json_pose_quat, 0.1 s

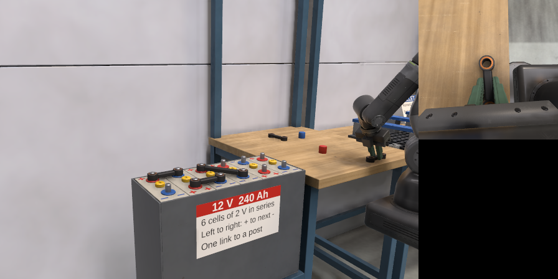R 262 -62 868, 4 -49 -87, -100 -8 0, 17. Base. Camera -478 1168 1236, 82 -52 -23, -53 -85 0
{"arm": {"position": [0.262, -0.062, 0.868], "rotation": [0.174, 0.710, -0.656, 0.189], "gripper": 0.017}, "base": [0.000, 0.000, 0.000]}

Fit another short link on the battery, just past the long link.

{"arm": {"position": [0.264, -0.060, 0.887], "rotation": [0.173, 0.713, -0.653, 0.190], "gripper": 0.000}}
